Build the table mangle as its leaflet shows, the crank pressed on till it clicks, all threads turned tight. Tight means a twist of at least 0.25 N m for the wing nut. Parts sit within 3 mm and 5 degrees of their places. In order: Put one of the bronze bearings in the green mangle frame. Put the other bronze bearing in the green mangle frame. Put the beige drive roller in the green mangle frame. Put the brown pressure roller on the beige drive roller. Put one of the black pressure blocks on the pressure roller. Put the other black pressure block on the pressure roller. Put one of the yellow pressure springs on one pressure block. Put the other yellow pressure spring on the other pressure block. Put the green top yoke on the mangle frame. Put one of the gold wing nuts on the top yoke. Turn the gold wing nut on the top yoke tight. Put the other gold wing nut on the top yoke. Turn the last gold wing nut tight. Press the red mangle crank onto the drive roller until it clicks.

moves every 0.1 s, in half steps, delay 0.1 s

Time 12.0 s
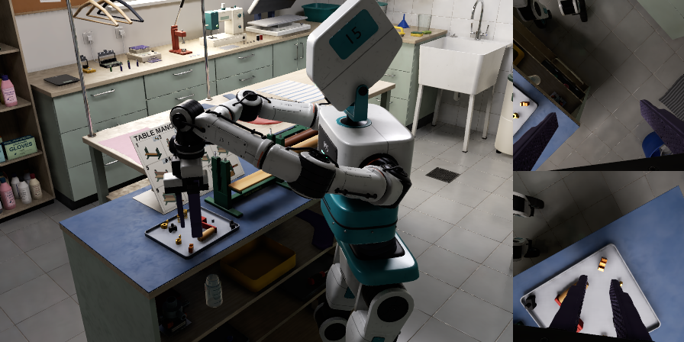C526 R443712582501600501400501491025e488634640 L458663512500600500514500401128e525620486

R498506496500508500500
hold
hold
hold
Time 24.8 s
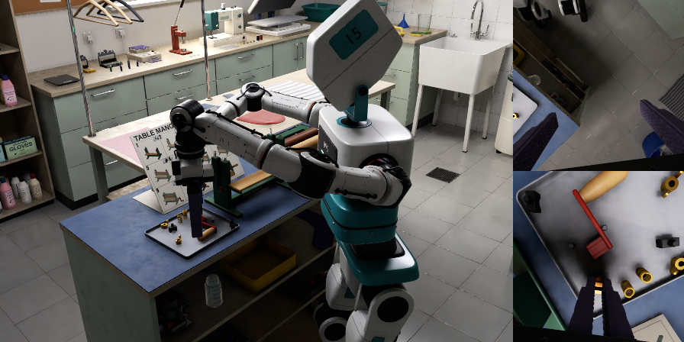C526 R442729631500600501402500480011e493639682 L459663512500600500514500401128e525621486

R502430500500498500500
R506400500500490500500e516450507
R516388499500478500500
R534386498500452500500
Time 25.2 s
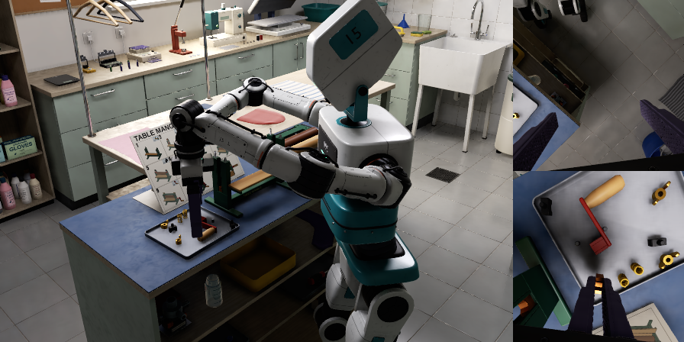C526 R443716631500600500403500477011e495633683 L459663512500600500514500401128e525620486

R552392500500426498500
R562396499500414498500
R564398499500410498500e528464522
R562400499502410498500e527464516
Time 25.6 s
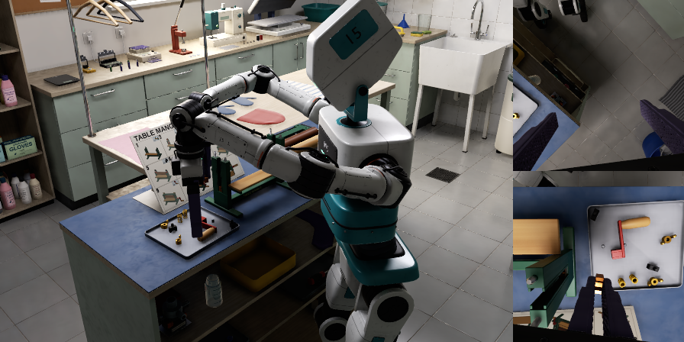C526 R452692631499600500425499434011e501624689 L459663512500600500514500401128e525620486

R560404498502414498500e523470510
R548426499500432498500
R532450498500454498500
R514474499500476498500
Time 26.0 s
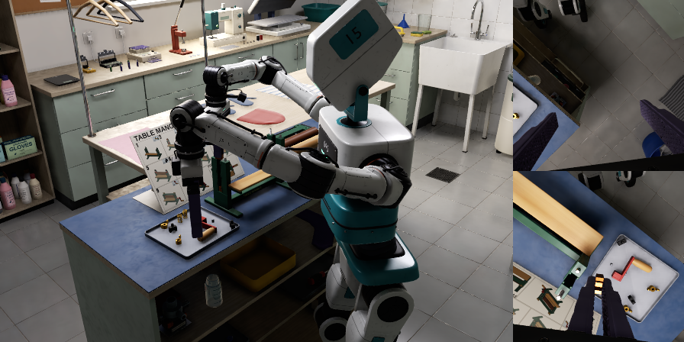C526 R465672631499600500476499403011e507618692 L459663512500600500514500401128e525621486

hold
hold
hold
B500500499
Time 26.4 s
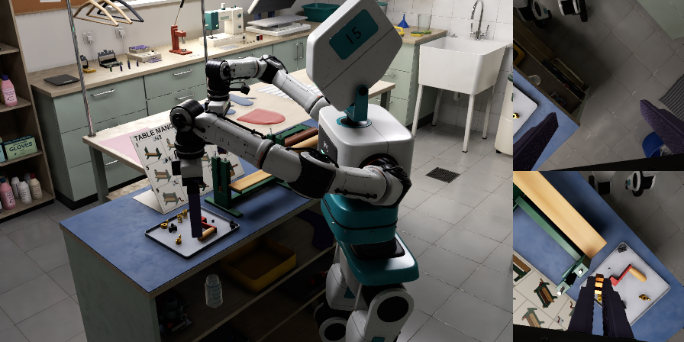C526 R467669631500600500487500401011e507618692 L459663512500600500514500401128e525620486

B500500493
B500500482
B500500469
R502500504 L500500504 B500500456
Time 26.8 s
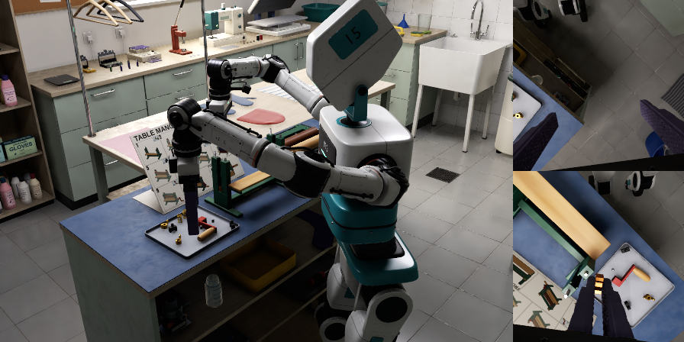C526 R468669635500600500483500401011e509618694 L456663516500600500510500401128e522620488

B500500446
L498500504 B500500437
B500500431
B500500426
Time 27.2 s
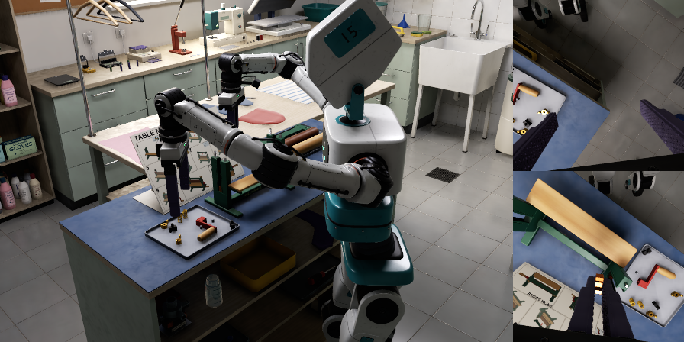C526 R477669654500600500466500406011e526618705 L444663540500600500493500400128e506620499

B500500425
B500500425
B500500428
B500500433
